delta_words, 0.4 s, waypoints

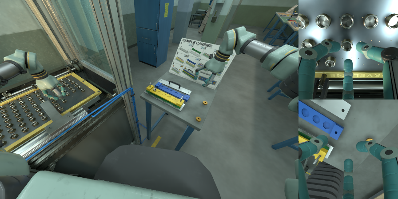R 331 373 494, -12 99 8, 79 14 -60, 48, tips 0 -47 147, 21 12 146, -21 13 146. L -560 451 440, 0 100 0, 12 0 99, 33, tips 0 24 147, 21 -12 147, -21 -12 147. Base. Head 8 47. Camera 532, 0 74 68, 100 0 0

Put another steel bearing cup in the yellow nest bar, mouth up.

R right 0 close 1t500500500i500500500m500500500 L down 28 near 4 ccw 1 open 1t500500500i500500500m500500500 B500500500 E499500
